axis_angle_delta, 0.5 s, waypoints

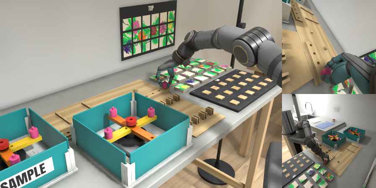R 590 -323 31, 0 0 -100, 100 8 0, 15, tips 13 25 104, 20 54 105, 5 52 105. Base. Camera 236 645 478, 39 -81 -43, -90 -43 0

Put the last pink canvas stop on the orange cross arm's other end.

position: -2.7 8.8 6.1; rotation: 0.06 -0.04 1.00 9.3; gripper: 0.0; thumb: 0.1 0.9 -0.2; index: 0.0 -0.5 -0.2; middle: 0.0 -0.6 -0.2
base: 0.0 0.0 0.0
